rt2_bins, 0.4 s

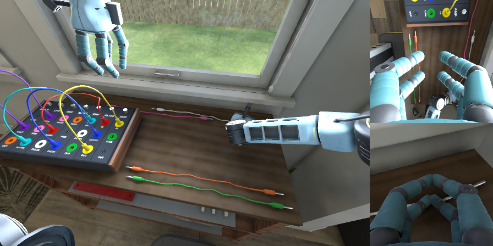R 643 -164 30, 80 -29 -52, -34 -94 0, 0, tips 19 -2 130, 19 7 131, -19 4 130, -19 -5 130. L 429 243 361, 0 8 -100, 100 1 0, 21, tips 19 19 131, 19 -18 131, -19 -19 131, -19 19 131. Base. Camera 131 15 536, 66 12 -75, 18 -98 0

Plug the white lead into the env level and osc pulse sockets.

0 127 128 128 128 128 128 255 128 128 128 128 128 128 128 128 128 128 128 128 128 128 128 128 128 128 208 128 128 128 128 128 128 128 128 128 128 128 128 128 128 128
